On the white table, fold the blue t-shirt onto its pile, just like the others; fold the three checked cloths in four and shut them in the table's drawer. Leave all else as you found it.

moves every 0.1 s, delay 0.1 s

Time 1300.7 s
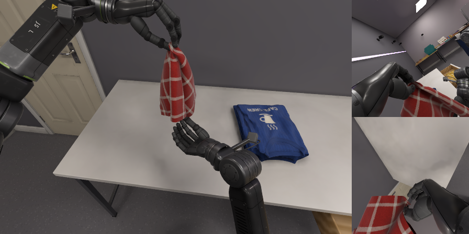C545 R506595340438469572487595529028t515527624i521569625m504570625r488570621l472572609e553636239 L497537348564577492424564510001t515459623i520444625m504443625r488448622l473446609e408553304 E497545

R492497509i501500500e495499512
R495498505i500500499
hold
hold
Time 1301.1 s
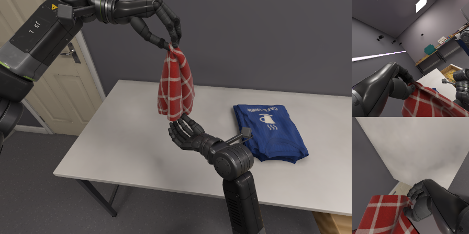C545 R503595343438469572487595529029t515525624i521569625m504570625r488570621l472572609e552635244 L497538348564577492424564510001t515459623i520444625m504443625r488448622l473446609e408553304 E497545

hold
hold
hold
hold
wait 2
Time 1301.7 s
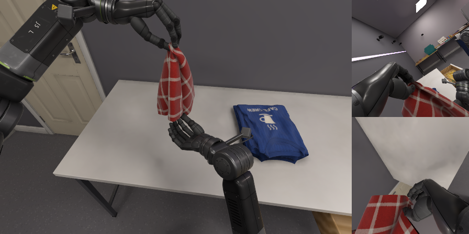C545 R503595343438469572487595529030t515525624i521569625m504570625r488570621l472572609e552635244 L497538348564577492424564510001t515459623i520444625m504443625r488448622l473446609e408553304 E497545

hold
Rt500502500i500497500m500497500r500497500l500498500
Rt500504500i500499500m500499500r500495500l500495500
Rt500500501r500500501l500499500
Rt500502500i500499500m500499500r500497500l500497500
Rt500507498i500496499m500497499r500496500l500496500
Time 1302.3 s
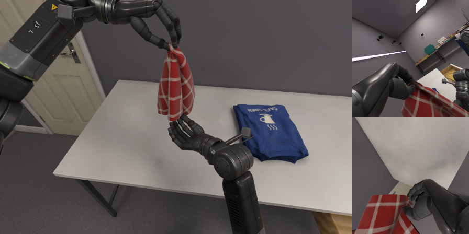C545 R503595343438469572487595529027t515527625i521568625m504568625r488568622l472569609e552635244 L497538348564577492424564510001t515459623i520444625m504443625r488448622l473446609e408553304 E497545

Rt500503499i500498500m500497500r500497500l500498500
Rt500503499m500500501r500498500l500498500
Rt501508498i500497499m500499500
Rt501515496i500493498m500497499
